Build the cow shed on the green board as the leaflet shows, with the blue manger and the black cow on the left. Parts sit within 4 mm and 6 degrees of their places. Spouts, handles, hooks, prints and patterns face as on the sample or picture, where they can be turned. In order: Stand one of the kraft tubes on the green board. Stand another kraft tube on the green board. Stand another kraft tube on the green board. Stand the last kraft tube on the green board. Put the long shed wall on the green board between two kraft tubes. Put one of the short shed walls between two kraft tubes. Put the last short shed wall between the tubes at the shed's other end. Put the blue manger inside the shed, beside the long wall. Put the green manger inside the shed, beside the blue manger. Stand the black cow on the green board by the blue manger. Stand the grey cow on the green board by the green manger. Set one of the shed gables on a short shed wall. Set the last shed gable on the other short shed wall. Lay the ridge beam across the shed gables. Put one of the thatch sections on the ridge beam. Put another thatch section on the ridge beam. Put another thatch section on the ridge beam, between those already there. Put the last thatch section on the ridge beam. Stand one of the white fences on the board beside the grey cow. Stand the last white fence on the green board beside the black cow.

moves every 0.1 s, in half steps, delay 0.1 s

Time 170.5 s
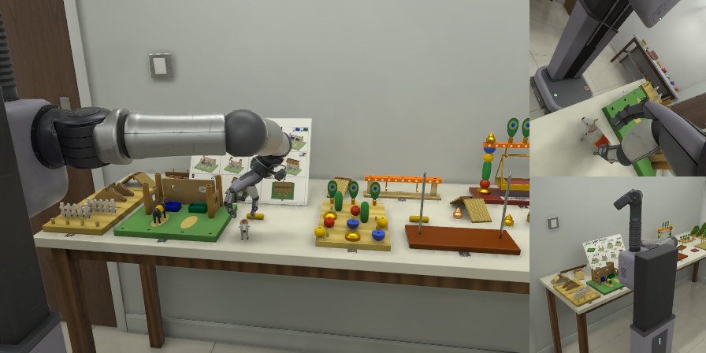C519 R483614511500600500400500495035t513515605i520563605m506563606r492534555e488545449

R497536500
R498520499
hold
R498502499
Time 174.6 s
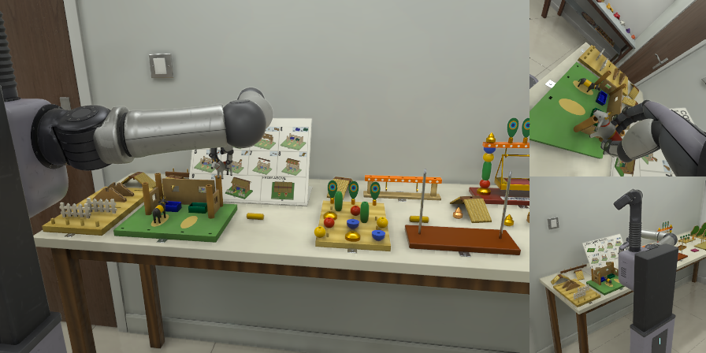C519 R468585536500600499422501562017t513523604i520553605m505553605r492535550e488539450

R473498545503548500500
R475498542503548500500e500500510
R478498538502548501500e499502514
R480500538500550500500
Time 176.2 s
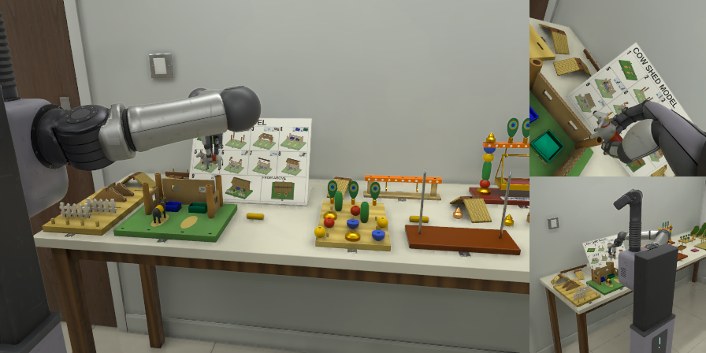C519 R459585554500600500523500597017t512523604i520553605m505553605r492536549e486534463

R491498495501550498500e494496521
R491498493501548498500e494496521
R491498488500548500500
R491498485500548500500
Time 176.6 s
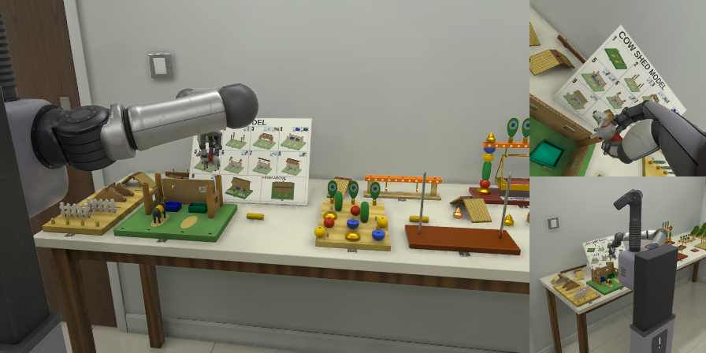C519 R458585553500600500549500587017t512523604i520553605m505553605r492536549e484534467

R490500484500550500500
R488498483500550500500
R486498479500548500500
R484498475500548500500
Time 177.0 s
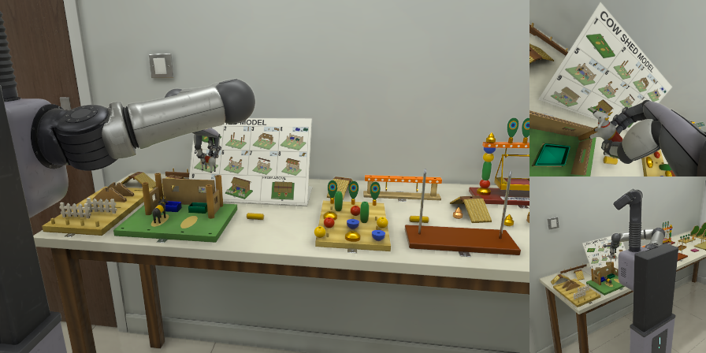C519 R456585550500600500572500570017t512523604i520553605m505553605r492536549e483532471

R484498472500548500500
R482498471500548500500e486498527
R479498468500548500500t501506499
R479500466500548500500
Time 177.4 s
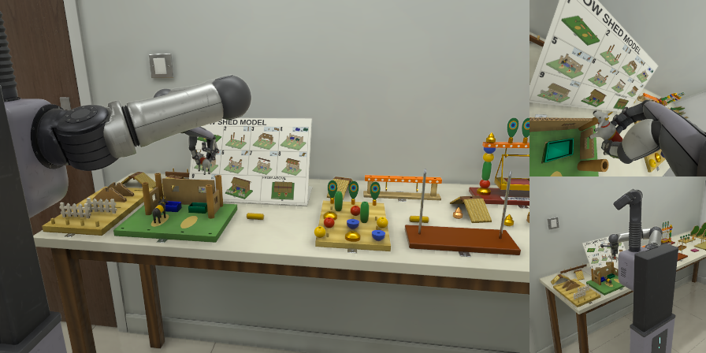C519 R454585545500600500588500547017t512523604i520553605m505553605r492536549e480531475

R476498463498548499500
R474500462498548499500
R472500461498548499500e479474527
R474504459500550500500e476462524
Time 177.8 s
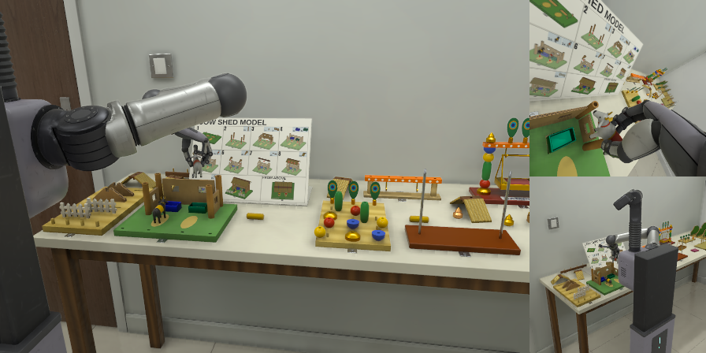C519 R450585539500600500598500521017t512523604i520553605m505553605r492536549e478529480

R474510459501550498500e474456523
R473520456500550500500e472460523
R474542459500546500500e468466528
R477572464500540500500e467484535
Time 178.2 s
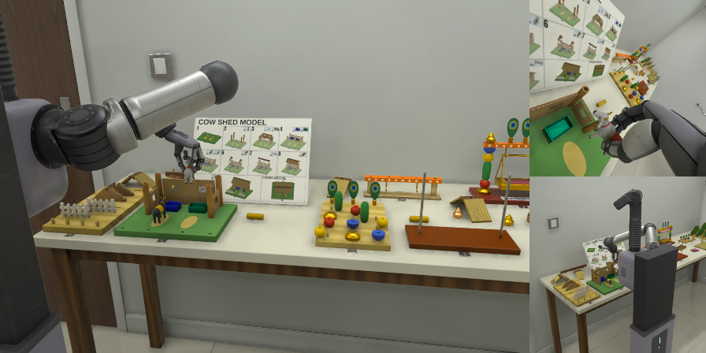C519 R446589532500600500600500493017t512523604i520553605m505553605r492536549e473523484

R484598475500530500500e474512540
R491616485e480538542
R495610494e483546538
R498588496e489542527
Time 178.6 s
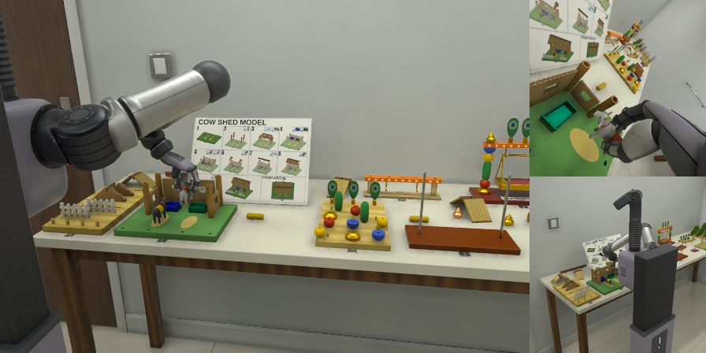C519 R444606529500600500598500480017t512523604i520553605m505553605r492536549e469526491

R498558499
hold
R498510499
hold
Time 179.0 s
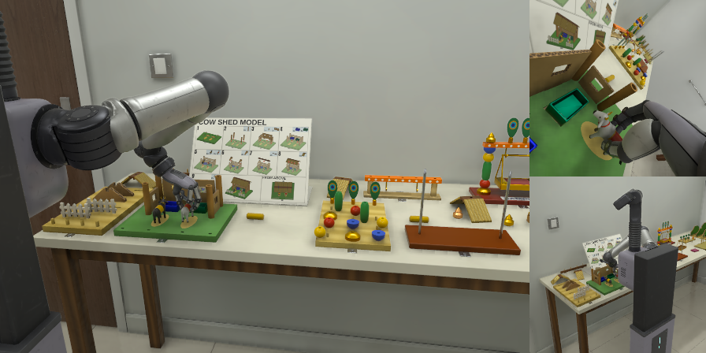C519 R444614529500600500598500480017t512523604i520553605m505553605r492536549e468530493

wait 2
R498502499497500498500
R500506500495498494500
R500506500495498494500
R499504502497498495500
